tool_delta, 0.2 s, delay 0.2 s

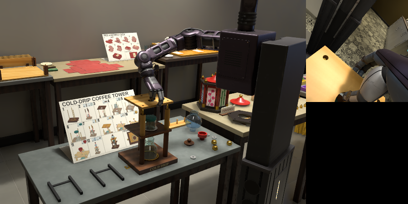R 28 463 1326, -1 100 3, 59 3 -81, 37, tips 13 12 105, 20 62 105, 5 62 105, -8 35 48, -17 32 45. Base. Camera 777, 1 33 94, 100 -3 0

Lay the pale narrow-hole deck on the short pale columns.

R500501508500500500485t502534490i499484496m500484495r500499501l500500500
